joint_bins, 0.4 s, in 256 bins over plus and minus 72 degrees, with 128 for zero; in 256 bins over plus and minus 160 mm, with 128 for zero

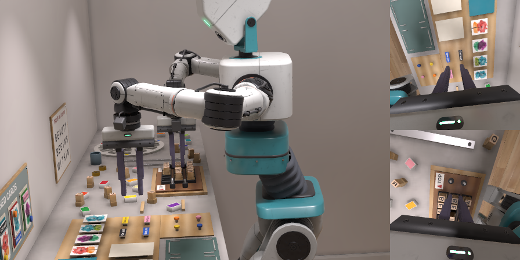R joints 97 38 -102 131 89 -80 -6, 311 -119 868, 0 0 -100, -99 -15 0, 19. L joints 128 81 -121 119 -82 93 -44, 359 380 942, 0 0 -100, 99 15 0, 31. Torso joints 326. Base. Camera 24 1797 1422, 11 -97 -22, -99 -11 -4

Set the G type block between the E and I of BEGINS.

129 128 129 128 129 128 128 63 128 128 128 128 128 128 128 63 128 128 128 128
